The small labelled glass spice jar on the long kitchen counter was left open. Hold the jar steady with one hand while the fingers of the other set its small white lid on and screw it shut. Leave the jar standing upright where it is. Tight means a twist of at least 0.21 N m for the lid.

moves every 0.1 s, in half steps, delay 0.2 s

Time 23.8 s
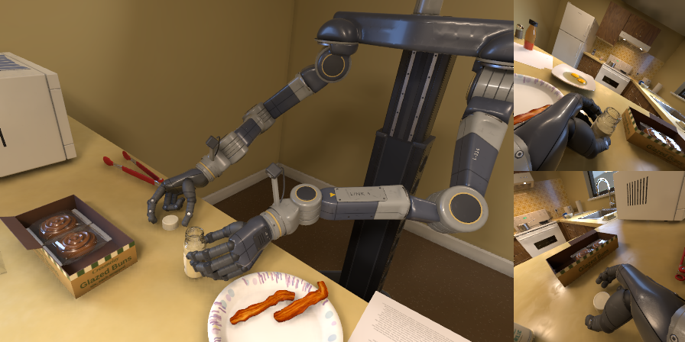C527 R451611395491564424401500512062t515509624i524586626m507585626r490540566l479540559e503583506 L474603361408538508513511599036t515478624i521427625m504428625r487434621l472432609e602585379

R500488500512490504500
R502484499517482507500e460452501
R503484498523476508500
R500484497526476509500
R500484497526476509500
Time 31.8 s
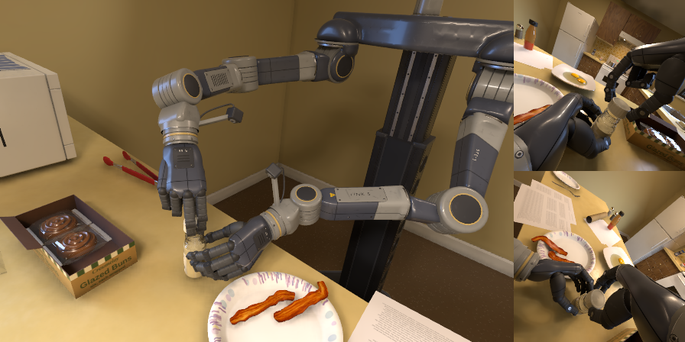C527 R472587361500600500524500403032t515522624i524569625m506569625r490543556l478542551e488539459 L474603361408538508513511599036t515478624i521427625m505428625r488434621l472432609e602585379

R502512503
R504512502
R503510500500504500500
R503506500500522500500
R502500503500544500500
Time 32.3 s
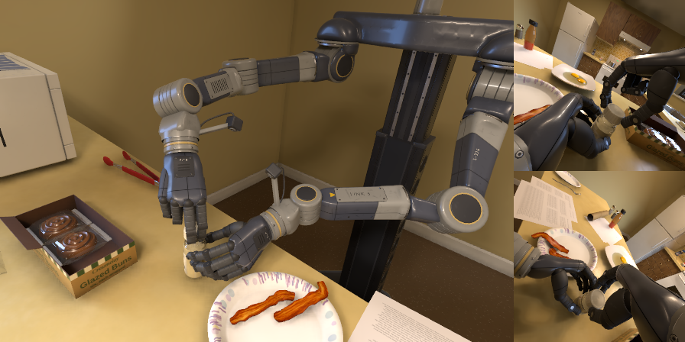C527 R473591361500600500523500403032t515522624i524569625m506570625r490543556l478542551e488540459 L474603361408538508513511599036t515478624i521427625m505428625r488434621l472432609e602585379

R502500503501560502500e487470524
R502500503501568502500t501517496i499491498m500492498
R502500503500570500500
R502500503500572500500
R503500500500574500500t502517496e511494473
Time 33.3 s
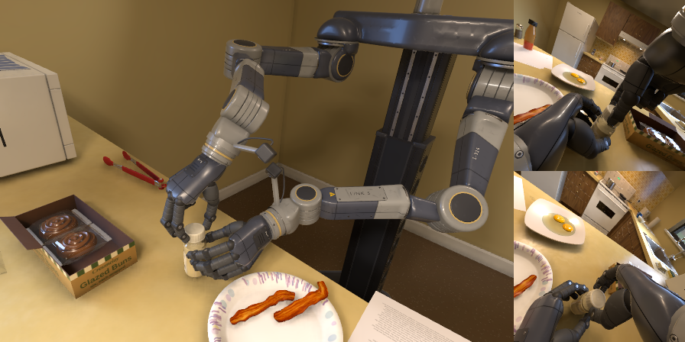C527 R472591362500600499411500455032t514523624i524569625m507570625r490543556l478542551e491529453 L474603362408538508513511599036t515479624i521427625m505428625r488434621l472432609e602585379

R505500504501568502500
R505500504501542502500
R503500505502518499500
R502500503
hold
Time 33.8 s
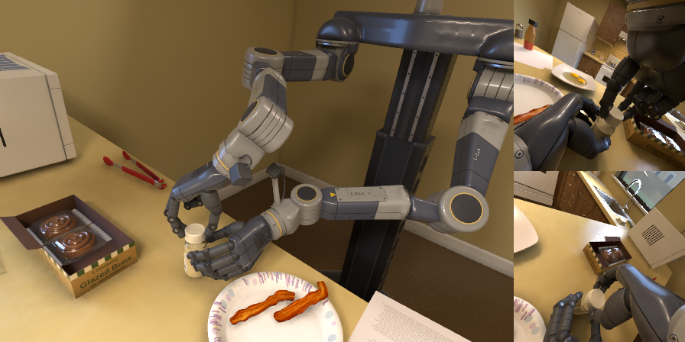C527 R473591362499600500400499507032t515522624i524569625m507570625r490543556l478542551e502531439 L474603361408537508513511599036t515479624i521427625m505429625r488434622l472432609e602585379

Rt501515497i498492498m499492498
Rt501507499i499496499m500496499
R502500503500498500500t500499500i501500500m501500500
R502500503500484500500t500499500i500502500m500502500e489492512 Le497500500
R501500502499464498500t500498500i500503500m500503500
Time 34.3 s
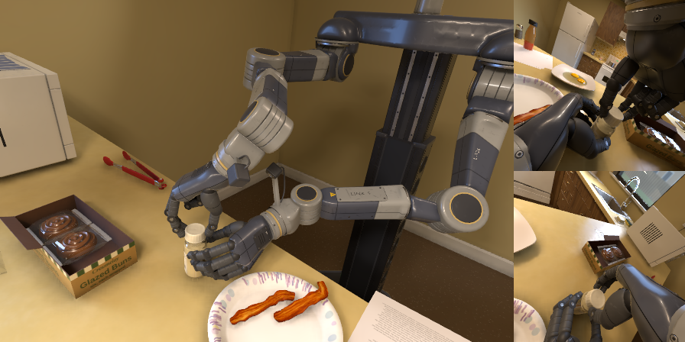C527 R473591362499600500400499506035t515521624i525570626m507571626r490543556l478542551e502531439 L474603361408537508513511599036t515479624i521427625m505429625r488434622l472432609e602585379

R501500502500444497500t499497500i500503500m500504500
R501498502500424500500t499495500i500507500m500506500r500498502l500499502
R503498500500414500500t500497500i499505500r500499504l501498503e453498572
R504498502499412498500m499502500r500497505l501498505
R503496500499412498500r500499506l500499504
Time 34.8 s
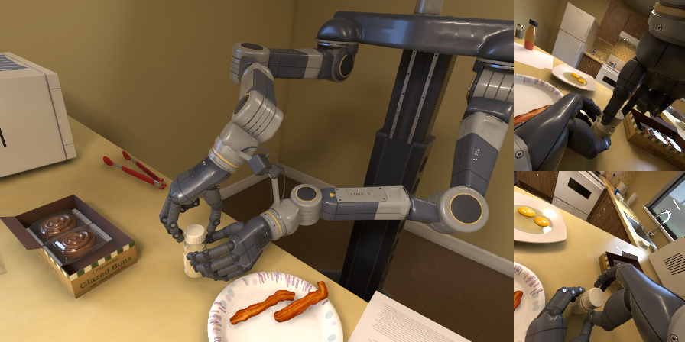C527 R473592362500600501412500452046t515516624i524577626m507577626r490542558l478541553e491530453 L474603361408538508512511599036t515479624i520427625m504429625r488434621l472432609e602585379

R503498500499416498500e477522548
R503498500497420500500r500501503l500500502
R501498502497424500500r500500502
R501498502499428498500t500504500i500495500m500495500r500500502l501500503
R503498500500436500500t500505500
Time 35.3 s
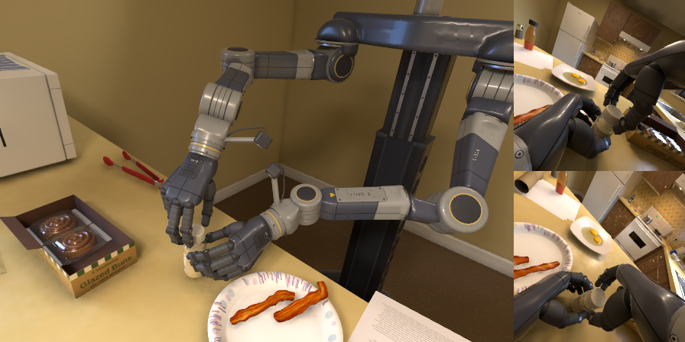C527 R473591362500600500478500402046t515516624i523578626m506577626r490540565l478539558e485536465 L474603361408538508513511599036t515479624i520427625m504428625r488434622l472432609e602585379

R504498499498448501500t500505500i500494500m500494500
R503498500498470501500t500504500i500495500m500495500
Rt500504500m500500499
R504500502500498500500t500504499i500497499m500497499l500500499
R504500502500504500500t500513497i499493498m500492497r500500498l500500498e500494497
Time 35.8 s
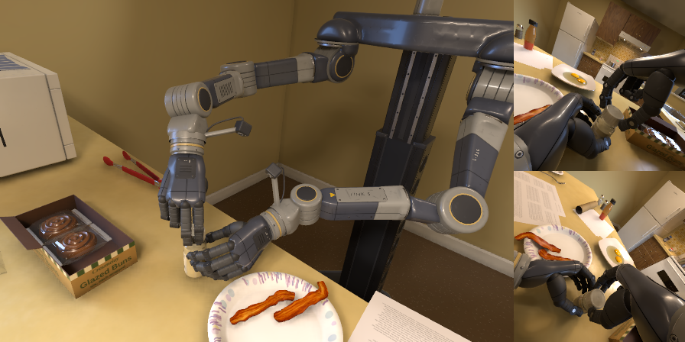C527 R473591361500600500509500400035t516522625i524571626m506572626r490541566l479540560e487542463 L474603361408538508513511599036t515479624i520427625m504429625r488434622l472432609e602585379

R503498500500522500500t501515497i499492498m500491498r500500497l500500497e496486505
R501498502500540500500t501513497i499493499
R501498502500558500500r500500497l501500497
R502498503500570500500t502512498r500500497
R504500502500578500500t502510498i499494499m500493498l501501498e506496484
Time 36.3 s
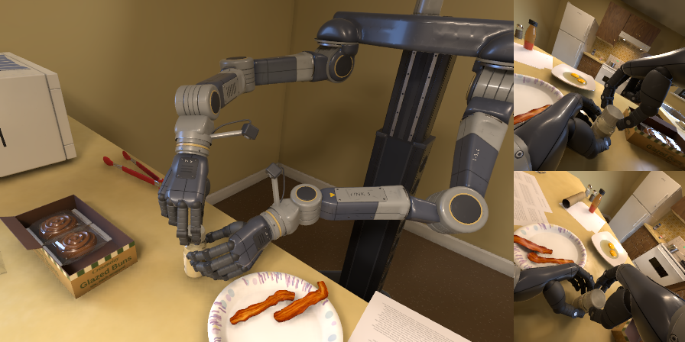C527 R473592361500600500481500402032t515523624i524570625m506571625r491540563l479540556e485538465 L474603361408538508513511599036t515479624i521427625m504428625r488434622l472432609e602585379

R503500500500584500500r499500497l500500498
R503500500500588500500l500500498
R503500500503590500500t502511498r500501497l500500498
R503498500502590499500
R504498502500590500500t501510498l500501498
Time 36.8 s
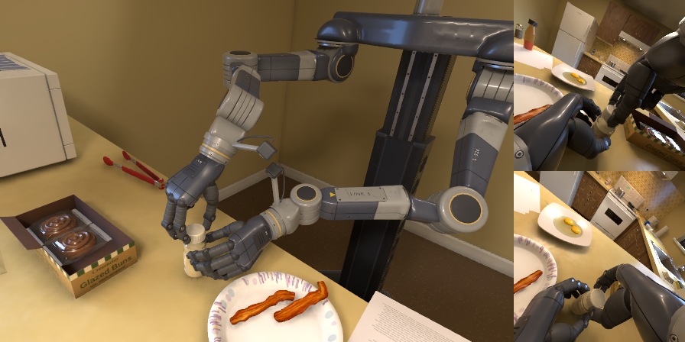C527 R472592362500600500417500444032t515523624i524570626m506571625r490540558l479540553e489535456 L474603361408538508513511599036t515479624i521427625m504429625r488434622l472432609e602585379

R504498502501580502500
R504498502503562500500t501509498i500495498m500495498r499501499
R504498502502538499500t500504499i500498499m500497499
Rt500501500i500501500m500501500r500500501l500499501
R502498503500488500500t500499500i499502501m500502500r501499501e493494505
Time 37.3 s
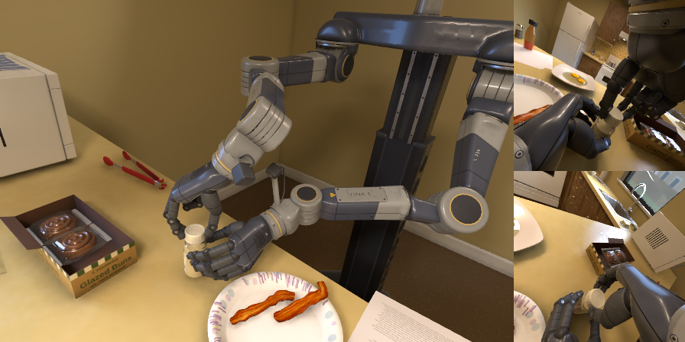C527 R473592361500600500400500505033t516522624i524570625m506571625r490542557l478541551e502536439 L474603361408537508513511599036t515479624i521427625m505429625r488434622l472432609e602585379

R501498504500464500500t500497500i499503500m500503500
R501500504500440500500t500496500i500503500m500503500
R502500503500418500500t500495500i500506500m500505500r500500502l501500502e447506574
R503498500499406498500t500497500i500504500m500503500r499499504l501498503
R503498500499404498500l500499504e460512572
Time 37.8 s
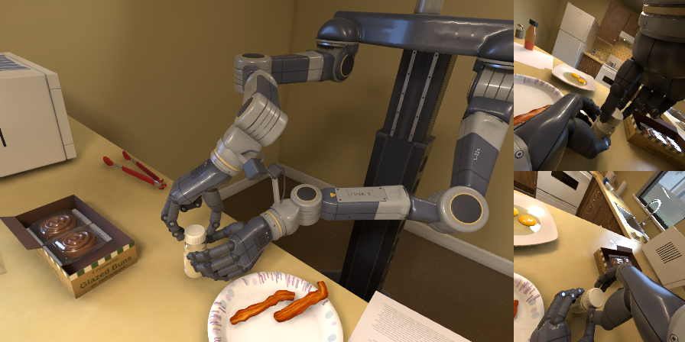C527 R473592362500600501407500464042t516518624i524575626m506576625r491541558l478540553e493535450 L474603361408538508512511599036t515479624i521427625m504428625r488434622l472432609e602585379

R502500503499408498500r500498503
R501498502497416500500r500500502l500500502e481510543
R502498499497420500500r500500502l501500502
R502496499498424501500r500500502
R501498502499426498500r500500502l500500502
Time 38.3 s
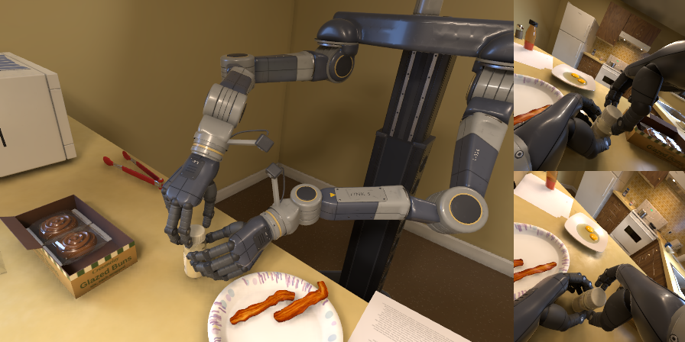C527 R473592362500600501465500406046t516516624i523577625m506577625r490540563l479539557e486539465 L474603361408538508512511599036t515479624i521427625m504428625r488434622l472432609e602585379

R503498500499430498500t499505500i500495500m500495500r500501502
R503500500500438500500
R504498502498456501500t500505500i500495500m500495500
R504498502498480501500t500504500i500495500m500495500
Rt500504500i500495500m500499500
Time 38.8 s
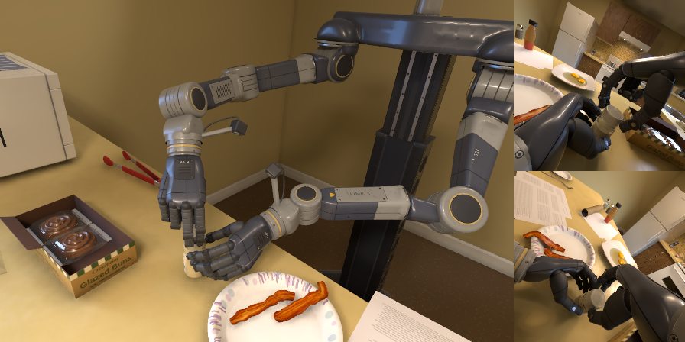C527 R473592361500600499524499403036t515521624i523572626m506572626r490540566l478539559e489545460 L474603361408538508513511599036t515479624i521427625m504428625r488434622l472432609e602585379

Rt500499500i500497500
Rt501511498i500495499m500494498r500500499
R503500500500504500500t502521494i499491497m500489496r500500497l501501497
R503500500500508500500t501519495e498492501
R502498503500520500500t501521494i499490497m500489496r500500497
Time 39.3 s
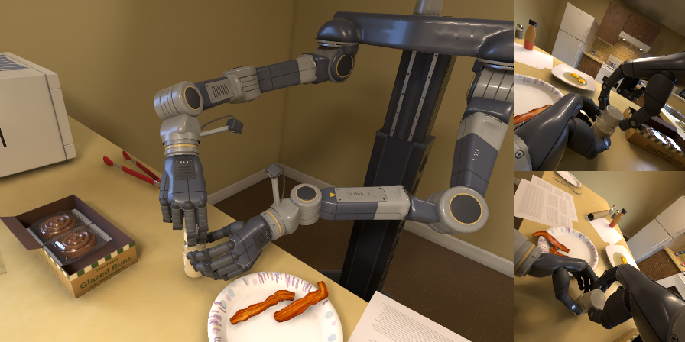C527 R473592361500600499523499403032t515523624i524569625m506571625r490540564l479539557e489545460 L474603361408538508513511599036t515479624i521427625m504428625r488434622l472432609e602585379

R502498503500538500500r500500497l500500498
R501498502500554500500t503521495l500500498
R501498502501568502500m499488496r500500497l500501498
R504498502501576502500t504522494i498490498l500501498e497488500
R504500502500580500500t503524493i498489497m499487496r500501497l500501498e509520484
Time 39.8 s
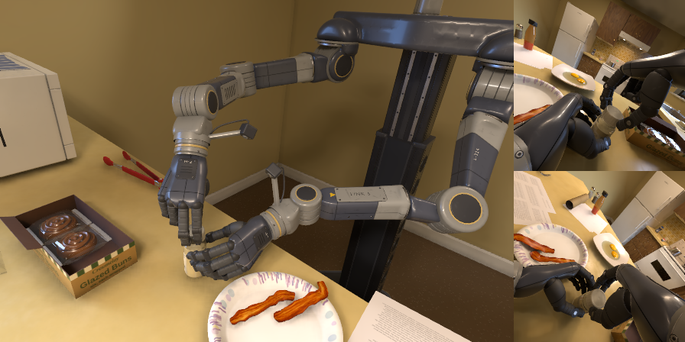C527 R473592362500600500483500401031t514523624i524569625m507571625r490540560l479540554e486541465 L474603361408538508513511599036t515479624i521427625m504428625r488434622l472432609e602585379

R503498500499584498500t504528491i498486496m499485495l500501498e517526469
R503498500500590500500t504529490i498485496m500484494l500501498
R503498500500594500500r499501499
R503498500500582500500i497486496r499501499
R501498502501564502500t510529490
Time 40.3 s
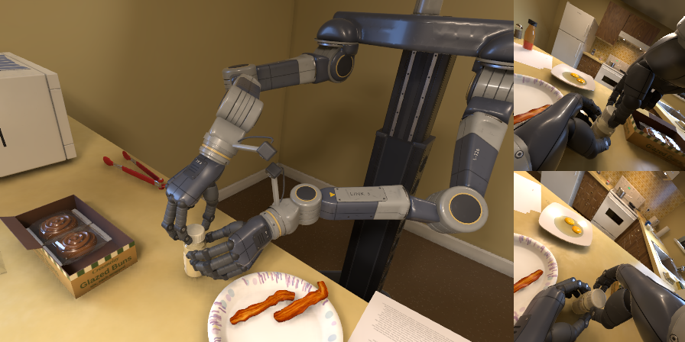C527 R473592361500600499413500450030t510524624i525567625m507571625r490542557l478542551e490543456 L474602362408538508513511599036t514479624i521427625m505428625r488434622l472432609e602585379

R502498503503548500500
R502498503502536499500t514529490m498483494r500501499
R502498503500522500500
Rt516529490
hold
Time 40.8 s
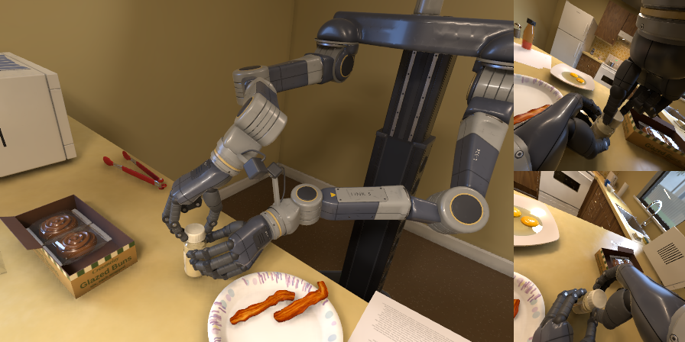C527 R473592361499600499402499481030t508525623i525567625m507572625r490542556l478542551e497542446 L474602362408537509514511598036t513478624i521428625m505428625r488433622l472432609e602585379

Lt505471491i500518495m499510496r500503499
hold
R504498502502510499500t515530489e510488486
R504498502502522499500
R503498500500530497500
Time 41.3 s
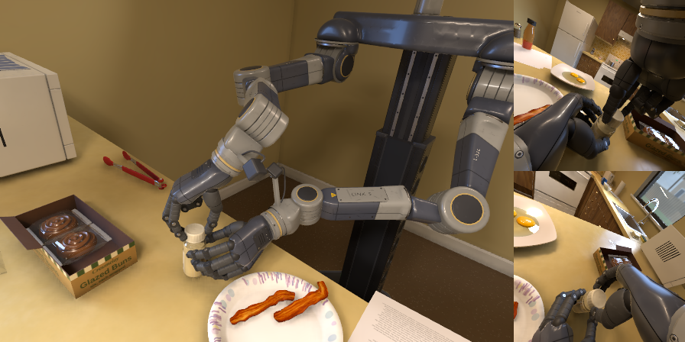C527 R473592362499600500401499484030t511524624i525568625m507571625r490543556l478542551e497541446 L474603362408538509514510598034t514478624i522427626m503429624r488434621l472432609e603585379

R503498500499530498500 Lt506472492i498519494
R507500500499520498500t512529489i496484495
Lt506476493i499520494m501507498
Rt502527491i497481495 Lt505482496i499518496m501507499r500502500l500503500
Lt505489498i499516497m501504500r500501500
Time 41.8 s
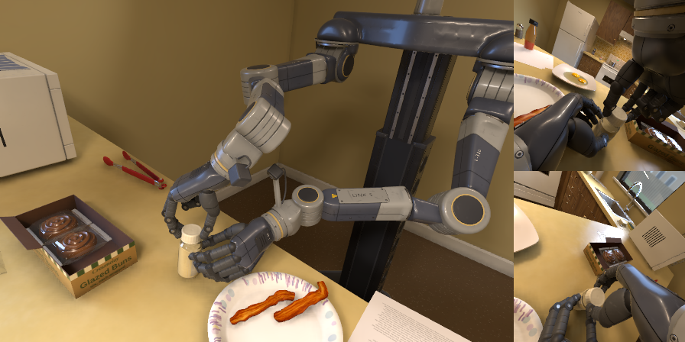C527 R471592362498600500400498503030t524526624i523571625m506570625r490543556l478542551e501541441 L475603361408538508513510599024t514471623i522429625m504434623r488436621l472432609e603585379

Rt498527491m500486495 Lt504494499i499511498m500502500l500501500
R510500498 Lt502496499i500504499m500500499r500499500l500499500
R507500495 Lt500499499i501498499m500498499l500497500
R504500495t499527490 Lt500500499i501497499m500497500r500497500l500496500
R502500496500498497500 Lt500502500i500497500m500496501r500496500l500495500
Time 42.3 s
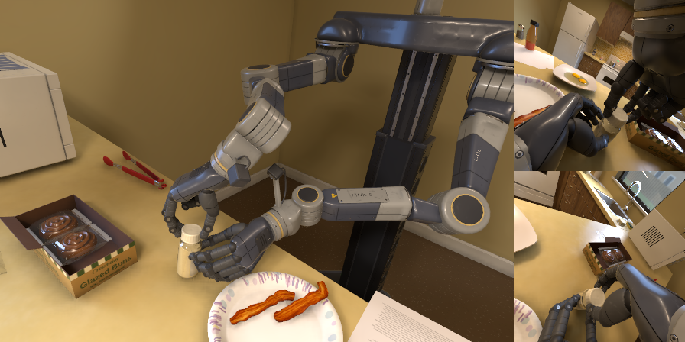C527 R471592362498600500400498504030t522525624i523571625m506570625r490543556l478542551e501540440 L475603361408538507512510599026t514473623i521429625m504434623r488437621l472433609e603585379

R500498497t498527490i498482495 Lt500503500i500497500m500495501r500495500l500495500
R500498497 Lt501514501i500489500m500488501r500485500l500487500
R500498497t497528490 Lt502520501i500484500m500486501r500487501l500485500
R500498500 Lt501516501i499490500m500489501r500487501
Ri499484496 Lt501506500i499499500m500494501r500492500l501495499
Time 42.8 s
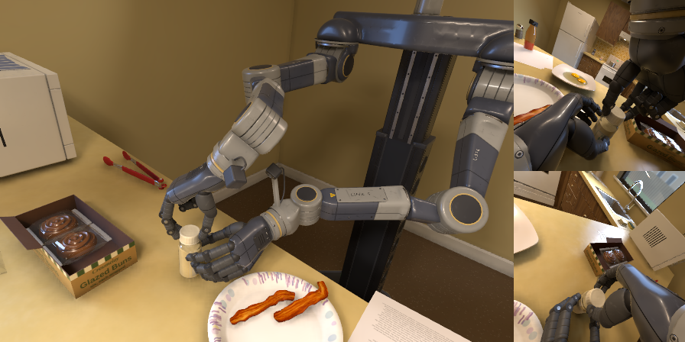C527 R470592361500600500400500503030t519524624i523570625m506569625r490543556l478542551e502540439 L474603361408538508513511599052t514486624i522416625m504421624r488422621l472417610e602585379

hold
Lt500499500l500499500
hold
hold
hold
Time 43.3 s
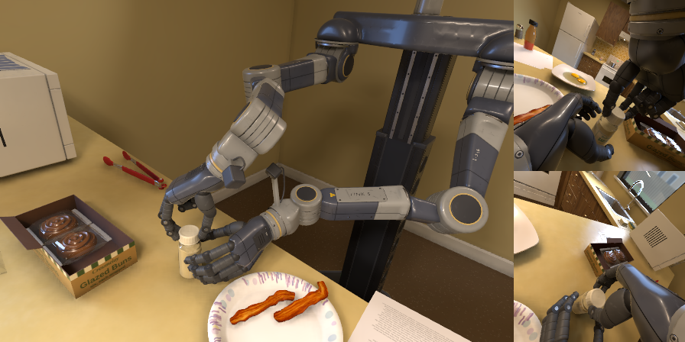C527 R470592361500600500400500503030t516524624i524569625m506570625r490543556l478542551e502540439 L474603361408537508513511599062t515492624i521415625m504415625r488414621l472412609e602585379

R502496503500492500500
R502496503500482500500
R504494502500474500500
R505494504500468500500
R505496504500464500500
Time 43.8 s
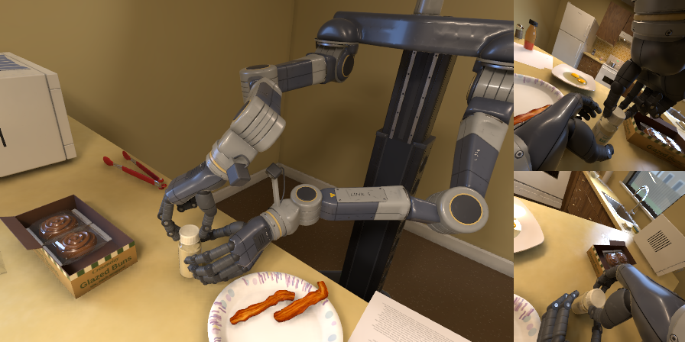C527 R470591361500600501401500488030t516524624i524569625m506570625r490543556l478542551e499541443 L474603361408538508513511599062t515492624i521415625m504415625r488414621l472412609e602585379

R507498503500464500500
R507498503499464498500t500529490e478504532
R507498503499464498500
R505498504500464500500
R507500503500464500500
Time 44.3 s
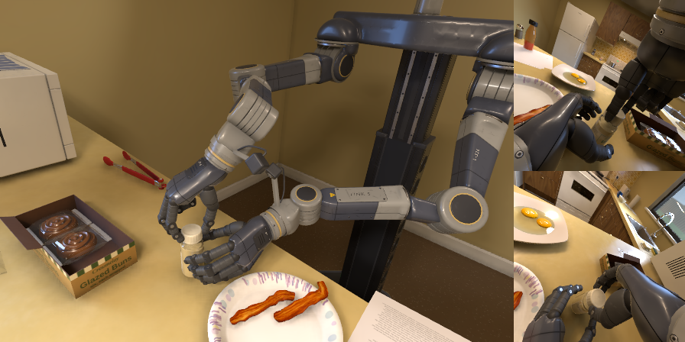C527 R472591361500600500411500454030t514525624i524569625m506571625r490543556l478542551e493542452 L474603361408537508513511599062t515492624i521415625m504415625r488414621l472412609e602585379

R505498504498466501500e486502525
R504498502498472501500
R501498502500480500500
R504500502499486498500t503522494i498489497m500488496
Rt501507498i499496499m500496499
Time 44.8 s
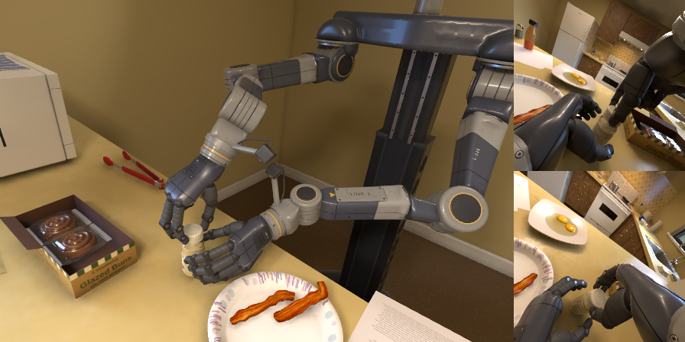C527 R472592361499600500425500434030t513525624i525569625m506571625r490543556l478542551e489544458 L474603361408538508513511599062t515492624i521415625m504415625r488414621l472412609e602585379

R503498500500498500500t500499500i500501500m500501500
R503498500t500498500i500502500m500502500
Rt500498500i500503500m500503500
Rt500497500i500504500m500504500
Rt501494500i500506500m500506500r500500503l501498502
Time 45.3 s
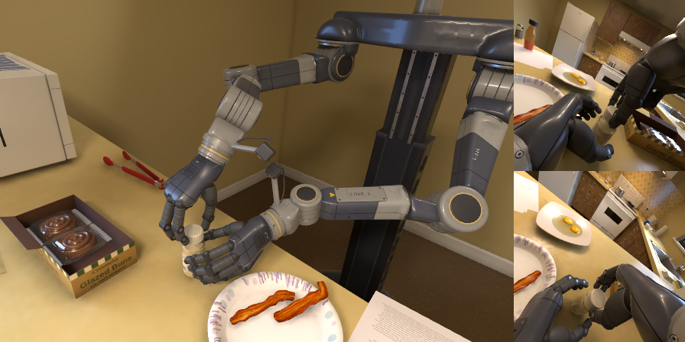C527 R472592361500600500427500431037t513521624i525572625m506574626r490543556l478542551e489544459 L474603361408538508513511599062t515492624i521415625m504415625r488414621l472412609e602585379

Rt501495500m500503500r500499504l501498505
Ri499502500r500498507l501498505
Rr500499504l500499502
Rt501500500r500501503l500500502
Rr500500502l500500502
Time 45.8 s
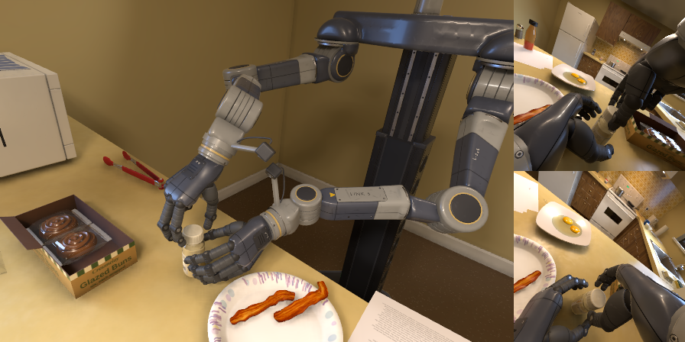C527 R472592361500600500427500431047t514516624i524577625m506578626r490541562l479539556e489544459 L474603361408538508513511599062t515492624i521415625m504415625r488414621l472412609e602585379

Rr500500502
Rl500500502
Rr500499501
Rr500499501
hold
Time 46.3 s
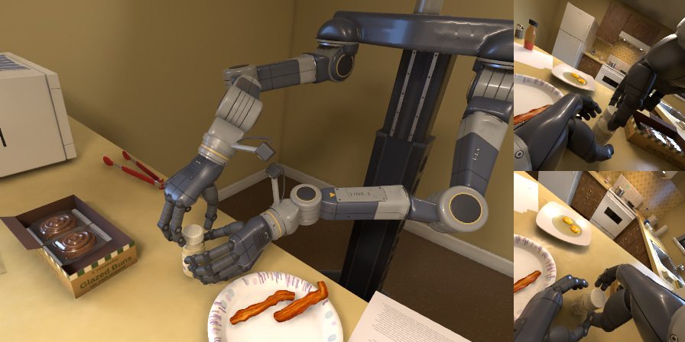C527 R472592361500600500427500431046t515516624i524577625m506578626r490541565l478539559e489544459 L474603361408538508513511599062t515492624i521415625m504415625r488414621l472412609e602585379

Rr500500501
hold
Lt500495500i500505500m500504500r500504500l500504500
L500498503t500494500i500506500m500505500r500505500l500505500
R502498503 L497498502t500499500i500501500m500501500r500505500l500505500
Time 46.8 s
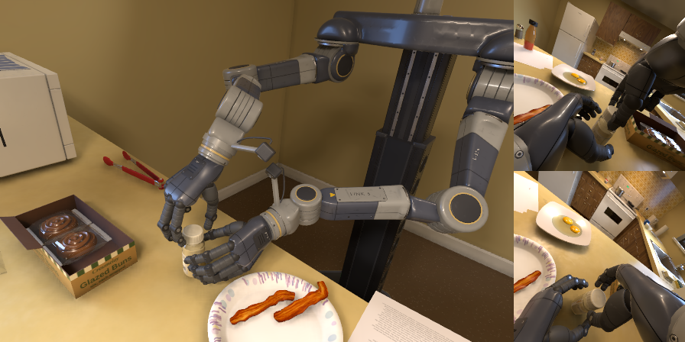C527 R472592361500600500427500431046t515516624i524577625m506578626r490540566l478539559e489544459 L474603361408538508513511599060t515491624i521416625m504416625r488415621l472413610e602585379

L497498502t500493500i500503500m500501500
L497498502t500498500i500502500m500502500
Lt500494500i500504500
Lt500501500i501500500
Lt500497500i500503500m500504500r500504500l500503500
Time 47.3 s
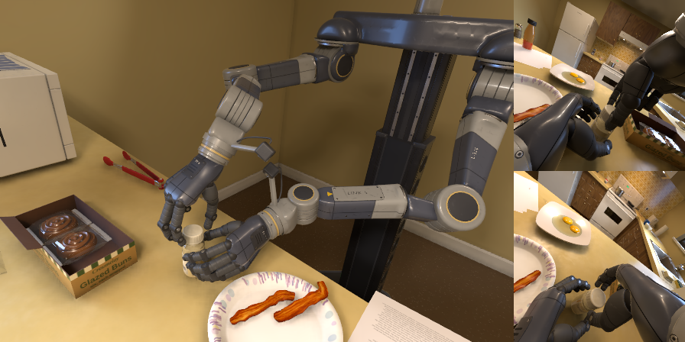C527 R472592362500600500427500431046t515516624i524577625m506578626r490540566l478539559e489544459 L473603362408538508513511599048t515484624i521421625m504420625r488420621l472418609e601584380

Lt500497500i500505500m500505500r500505500l500504500
Lt500496500m500505500r500505500l500504500
Lt500496500i500505500m500505500r500505500l500504500
Lt500501500i500499500m500505500r500505500l500504500
Lt500501500i500501500m501500500r500505500l500505500
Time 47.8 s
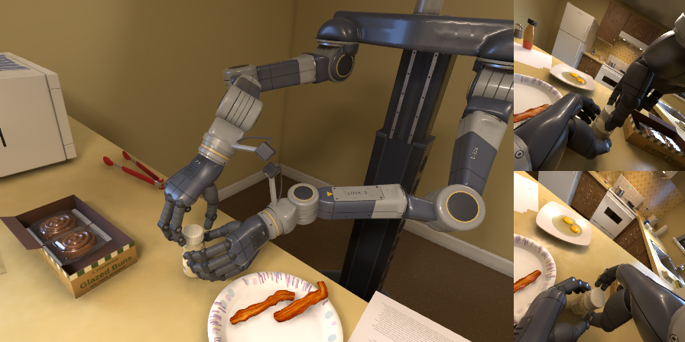C527 R472592362500600500427500431046t515516624i524577625m506578626r490540566l478539559e489544459 L473603362408537508512511599040t515481624i521426625m504427625r488427621l472424609e601584380

Lt501488498i500506499m500502499l500504500
Lt502475494i500512497m500505498
Rt500504500i500496500m500495499 Lt502468491i499516497m500508498
Rt500505500i500495500 Lt502471491i499516496
Ri500495500m500495500 L503498500t502470491i499519496m501510497r500504499l500502500
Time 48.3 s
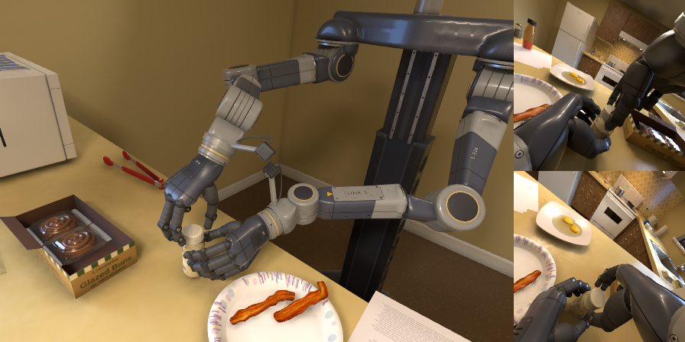C527 R472592362500600500427500431044t515517624i524576625m506577625r490540566l478539559e489544459 L473603362408538508513511599036t516478624i521426625m504427625r488431622l472429609e601584380

Rt500504500i500495500m501496500 Lt502471491
Rt500503500i500501500m501496500
Rt500503500i500501500m500501500
Rt500504499i500496499m500498499
Rt501513497i499491498m499492497r500500497l501500498
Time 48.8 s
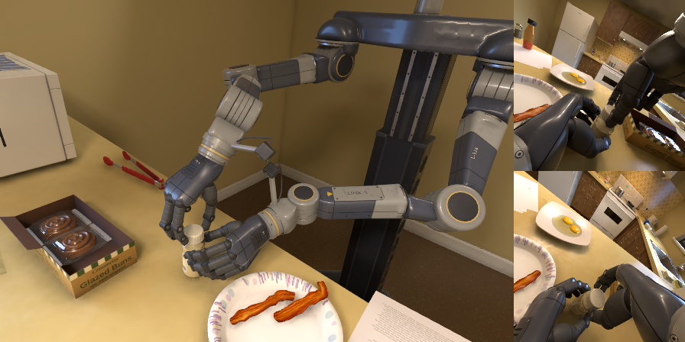C527 R472592361500600500427500431035t515522624i524573625m506573625r490540566l478539559e489544459 L473603362408537508512511599036t516478624i520427625m504428625r488432621l472430609e601584380

Rt501517496i499489498m500489497
Rt502519495i499489498m500489497r500500497l501501497
Rt502520495r500500497
Rt502521494i498488497m500489496r500500497l500500498
Rt502522494r500500497l500500498
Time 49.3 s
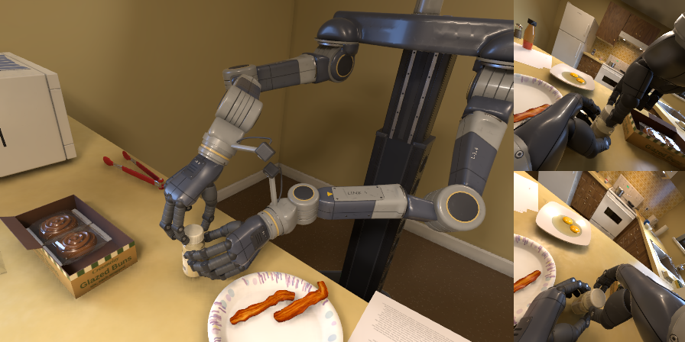C527 R472592361500600500427500431031t515524624i524570625m506570625r490540562l479540556e489544459 L473603362408537508513511599036t516478624i520427625m504428625r488432621l472430609e601584380

Rm499488496r500500497l500500498
Rt502523493l500501498
R504498502500502500500t502524493i498487497r500501497l500501498
R503498500500512500500m500487496l500501498
R503498500500522500500t503525493
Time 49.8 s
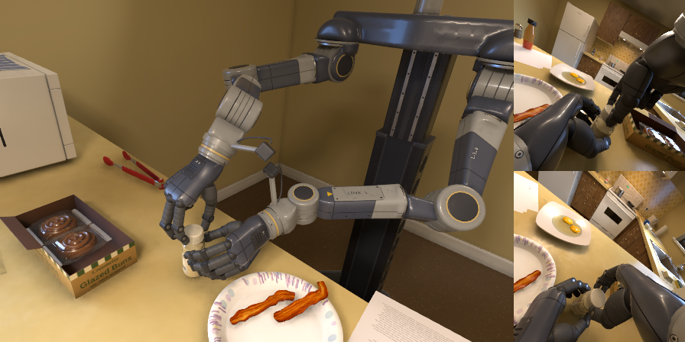C527 R472592362500600500427500432031t515524624i524570625m506570625r490540558l478541553e489544459 L473603362408537508513511599036t515478624i520427625m504428625r488432621l472430609e601584380

R504498502500526500500t504528491i498485496m500485495r500501499l500501499
R502498503500526500500t505529490
R501498502501516502500t507529490r499501499
Rr499501499
R502498503500502500500
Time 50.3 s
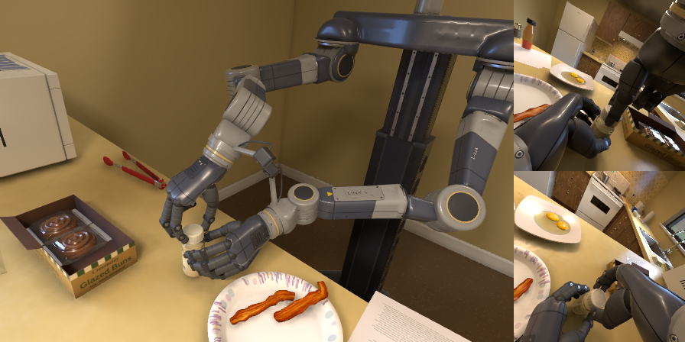C527 R472592361500600500415499447030t511525624i524569625m506571625r490542556l478542551e491544455 L473603362408537508513511599036t515478624i521427626m504428625r488432621l472430609e601584380

Rt510529490m499484494r500501500
hold
R501498502502504499500
R501500502502512499500
R503498500500518500500t511529490i497485496
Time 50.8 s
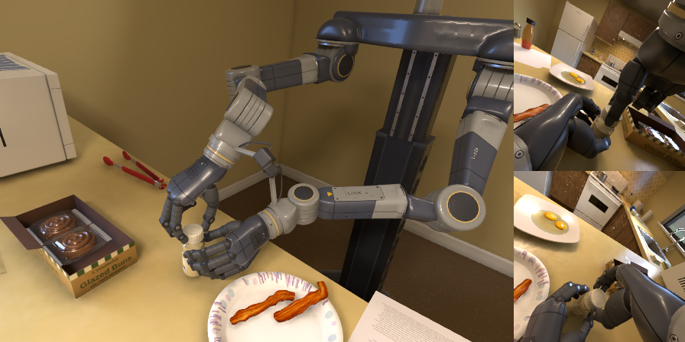C527 R472592361500600500414500449030t511525624i524569625m506571625r490543556l478542551e491544455 L473603362408538508513511599036t515478624i521427626m504428625r488432621l472430609e601584380

R504498502500514500500
hold
hold
R501500502500494500500t510522494i498489497m500487496
R501498502500488500500t503508499i499496499m500496499e495494506 Lt502477494i500514497m500507499
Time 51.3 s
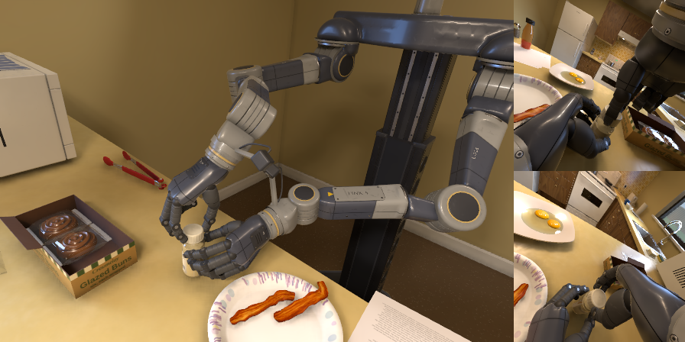C527 R472592361500600500411500455030t511525624i524569625m506571625r490543556l478542551e492543453 L473603362408538509514511598036t515478624i521427626m504427625r488432621l472430609e601584380

R502498503500484500500t500499500i500501500m500501500 Lt500492498i500505499m500502499r500501500
R502500503500484500500t500498500i500502500m499502500 Lt500501500i500499500m500499500r500499500l500499500
R501500502500488500500t500497500i500503500m500503500 Lt500502500i499498500m500498500r500497500l500497500
R501498502500490500500t500496500i500504500m500504500 Lt500502500i499496500m500496500r500496500l500496500
R504486502496492501500t502489500i499512500m500511500r500499502l501498502 Lt499503500i500496500m500495500r500495500l500495500
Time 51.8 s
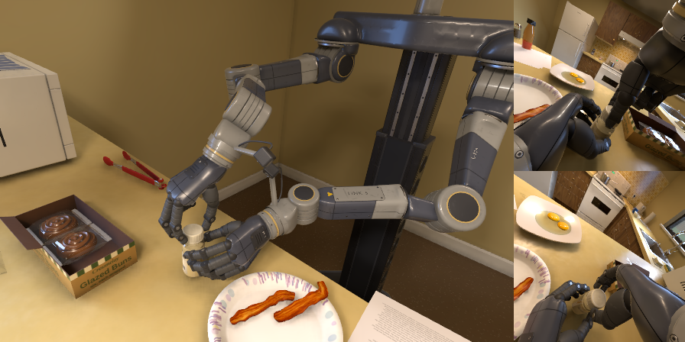C527 R472592362500600500418500443036t511522624i525572625m506574625r490543556l478542551e490543457 L473603362408538508513511599040t515481624i521425626m504426625r488431621l472429610e601585380

R503474505491496501500t503485500i499517499m500513500r500498506l500499503 Lt500512500i500490500m500489500r500487500l500485500
R502458510485496503500t503489500i499512500m500509500r500499504l500498505 Lt500518500i500484500m500483500r500481501l500480498
R503446518482494503500i500504500 L505496504t500514500i500488500m500488500
R505442528480494502500t501498500r500500502l500500502e478492552 L516492501t500506500i500494499m500494500r500491500
R506442537480494502500l501500502 L532486500
